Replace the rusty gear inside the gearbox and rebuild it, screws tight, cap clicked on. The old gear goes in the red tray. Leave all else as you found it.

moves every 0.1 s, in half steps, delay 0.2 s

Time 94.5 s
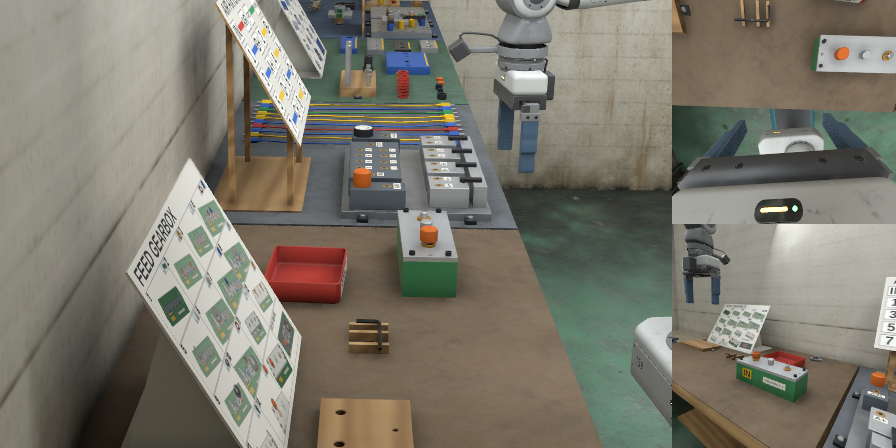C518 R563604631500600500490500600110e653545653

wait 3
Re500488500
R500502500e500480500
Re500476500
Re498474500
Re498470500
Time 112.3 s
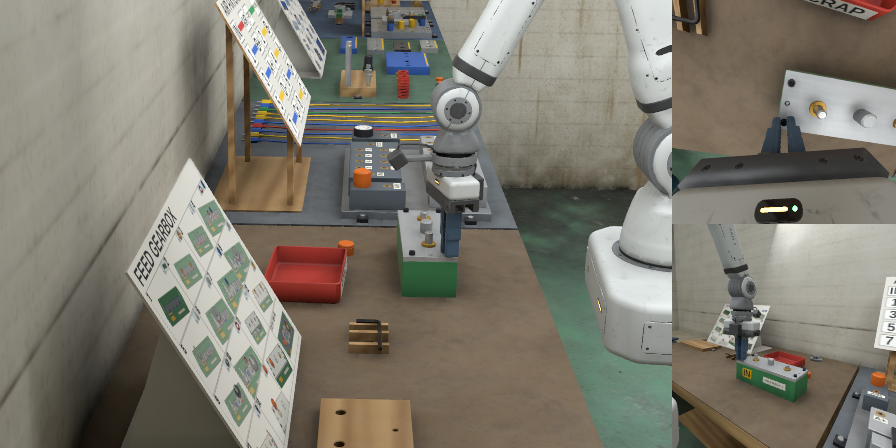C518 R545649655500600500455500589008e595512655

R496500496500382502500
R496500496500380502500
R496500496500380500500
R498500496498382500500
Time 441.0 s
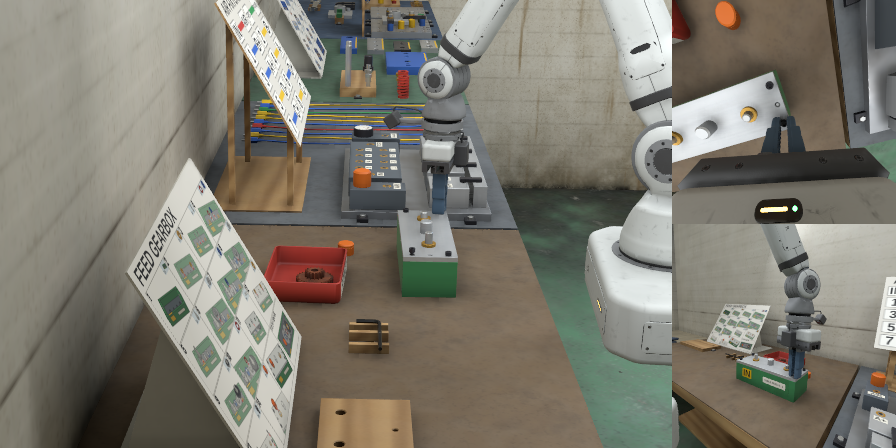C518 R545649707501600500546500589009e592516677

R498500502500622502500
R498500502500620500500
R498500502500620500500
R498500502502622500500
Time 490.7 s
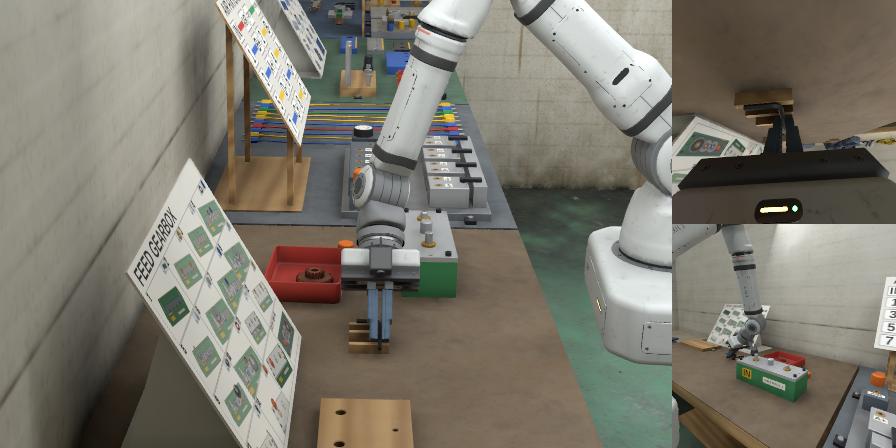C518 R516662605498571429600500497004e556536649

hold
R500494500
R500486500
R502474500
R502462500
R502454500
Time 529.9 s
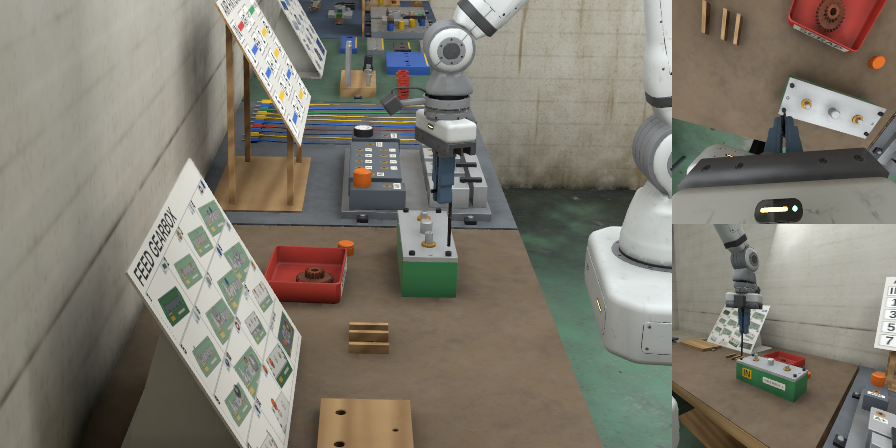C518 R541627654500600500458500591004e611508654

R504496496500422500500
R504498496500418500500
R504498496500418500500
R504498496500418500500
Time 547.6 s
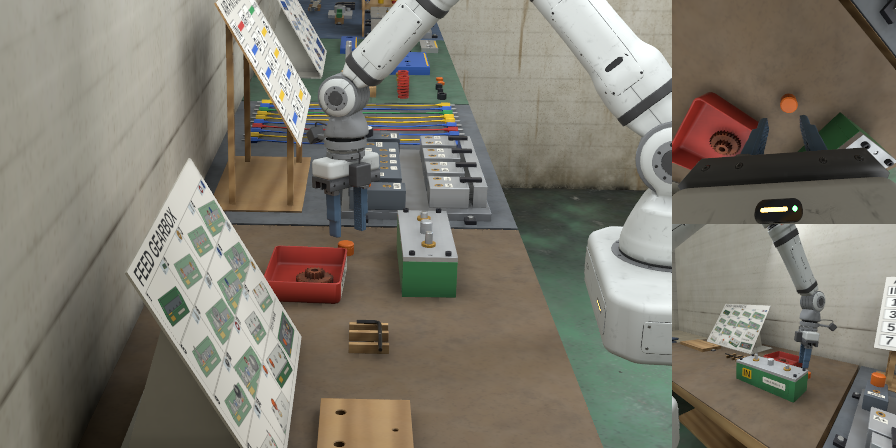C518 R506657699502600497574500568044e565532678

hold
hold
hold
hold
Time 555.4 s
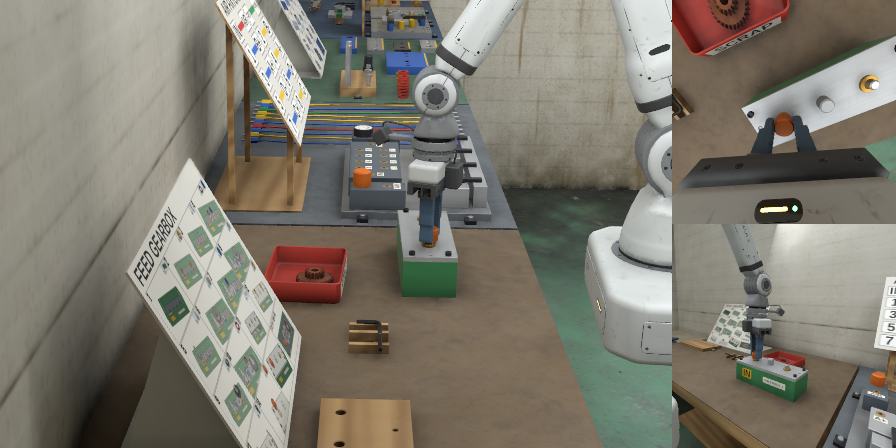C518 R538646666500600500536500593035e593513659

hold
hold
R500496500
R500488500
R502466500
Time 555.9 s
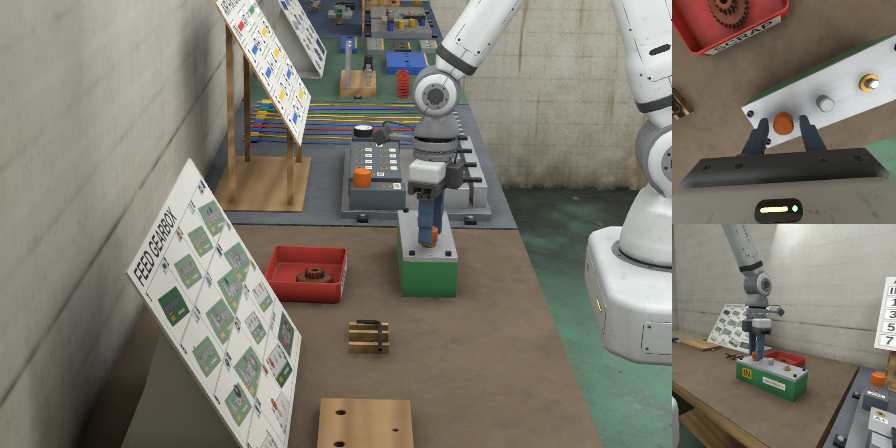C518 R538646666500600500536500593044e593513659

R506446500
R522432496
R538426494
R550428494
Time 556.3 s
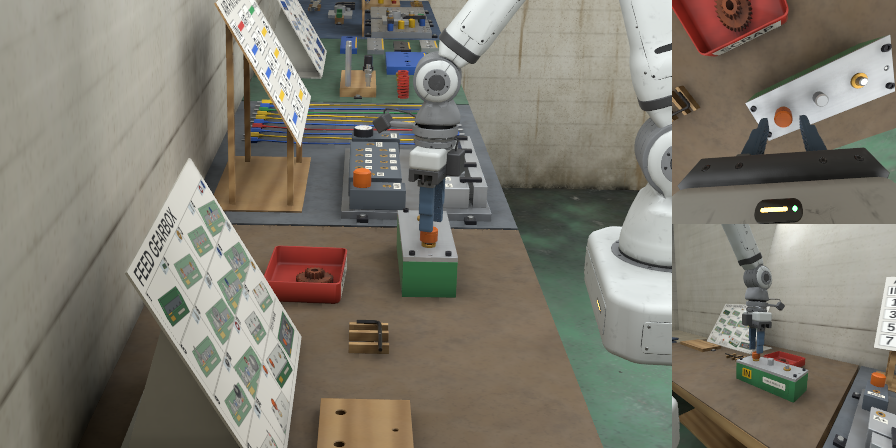C518 R539637666500600500536500593044e604509657

R552436494
R542450494
R530464494
R518480496
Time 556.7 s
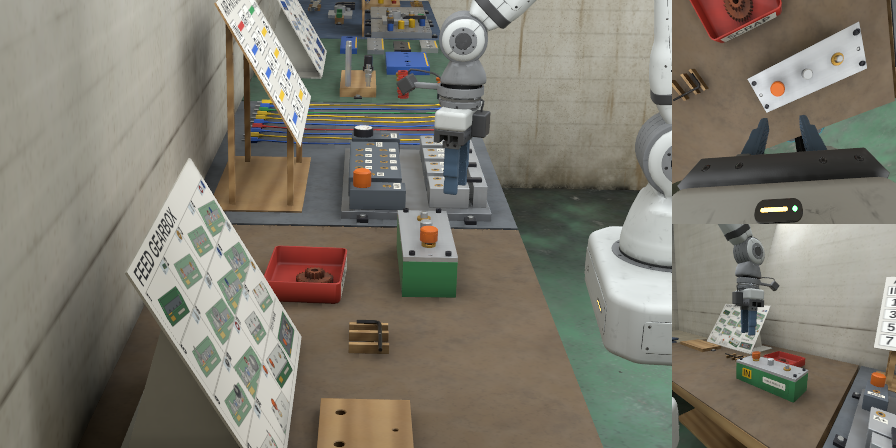C518 R549622664499600500536500593044e624507655

R508490500
R502496500
hold
R500500500
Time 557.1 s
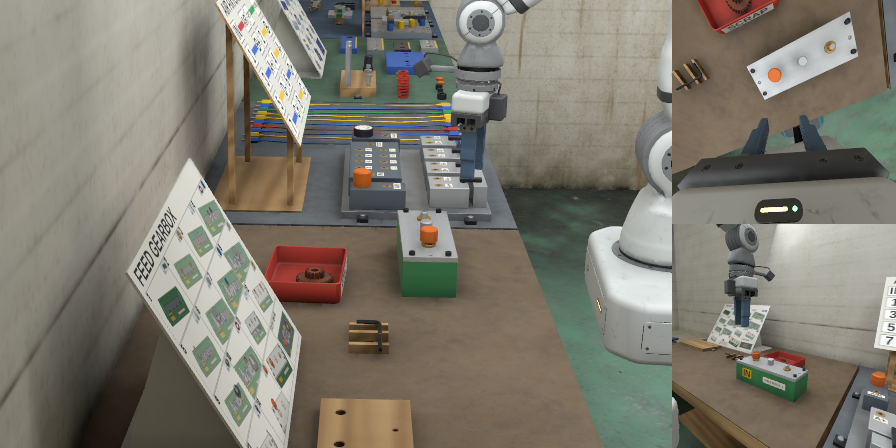C518 R553618664500600500536500593044e628507654

hold
hold
hold
hold
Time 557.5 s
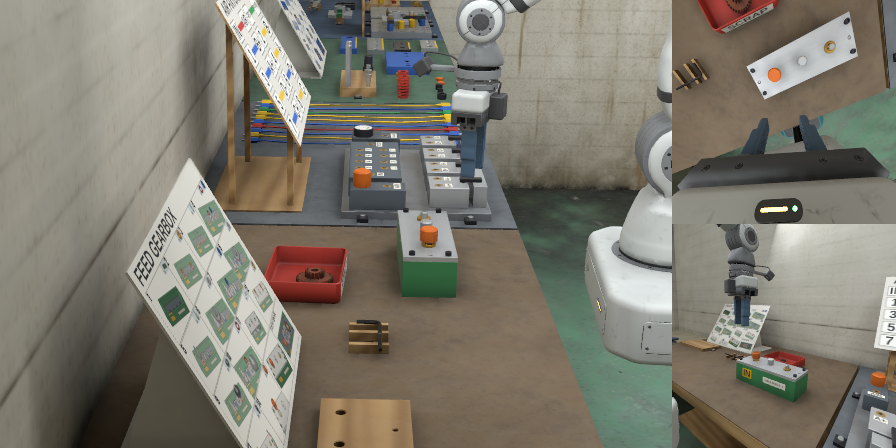C518 R553618664500600500536500593044e628507654

hold
hold
hold
hold
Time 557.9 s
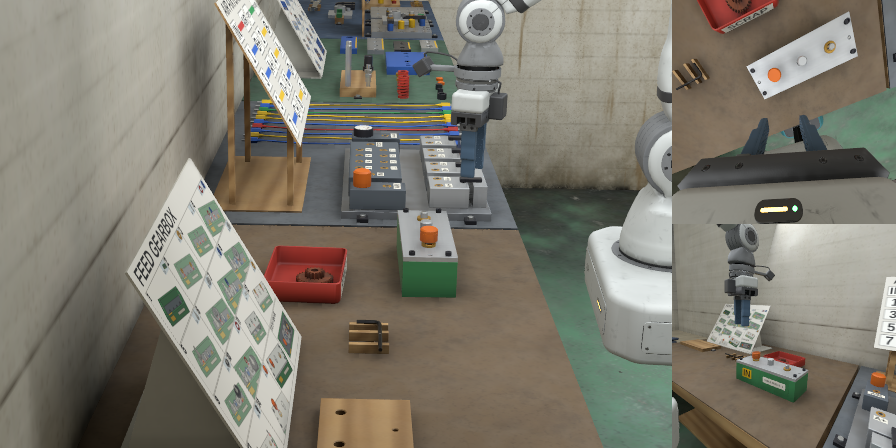C518 R553618664500600500536500593044e628507654

done
